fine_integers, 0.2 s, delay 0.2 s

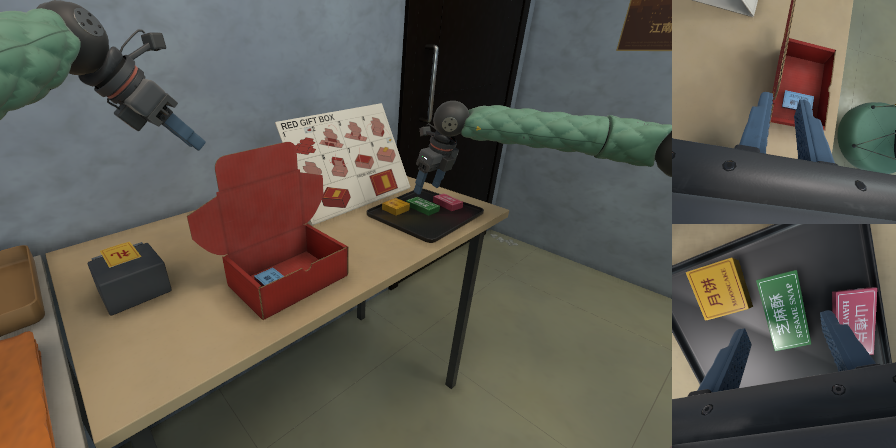R 814 -503 80, 26 -1 -97, -6 -100 0, 69. L 848 129 322, 1 -64 -77, -100 -2 0, 23. Base. Camera 197 341 485, 69 -56 -46, -64 -77 -2
81419,-50319,7990,31086,-862,4105,6862,84818,12905,32194,18394,-17957,6683,2323,0,0,0

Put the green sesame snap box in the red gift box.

81311,-50312,3065,31113,-729,4090,6873,84850,12875,32172,18393,-17957,6684,2323,3,2,-1
